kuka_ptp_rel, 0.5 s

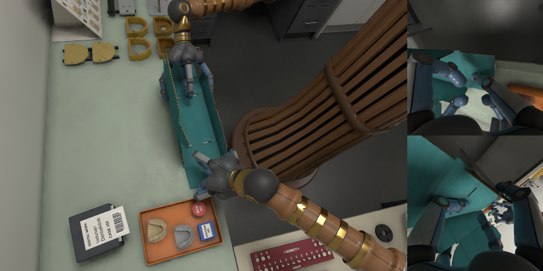R joints 65 31 -83 94 81 -78 -72, 608 -76 882, -1 80 -60, -1 60 80, 32, tips 0 -32 178, 80 -5 184, 0 20 179, -85 3 180. L joints 71 68 -116 112 65 -51 -2, 595 225 859, 22 -39 -90, -60 67 -44, 14, tips 0 -1 178, 35 0 132, 0 -34 132, -34 0 132. Torso joints 439. Base. Camera 744 397 1624, -19 -37 -91, -97 20 12

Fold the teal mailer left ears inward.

R: PTP_REL {A1 0.07, A2 -0.01, A3 -0.03, A4 0.01, A5 0.02, A6 -0.02, A7 -0.05}
R: GRIP(42.6)
R: SET_thumb({thumb_x 0.0, thumb_y -1.2, thumb_z -0.1})
R: SET_ring({ring_x 0.5, ring_y -1.3, ring_z -0.9})
L: PTP_REL {A1 9.19, A2 -0.46, A3 2.13, A4 10.51, A5 -5.23, A6 4.43, A7 1.62}
L: GRIP(18.4)
L: SET_thumb({thumb_x 0.0, thumb_y -11.4, thumb_z -5.3})
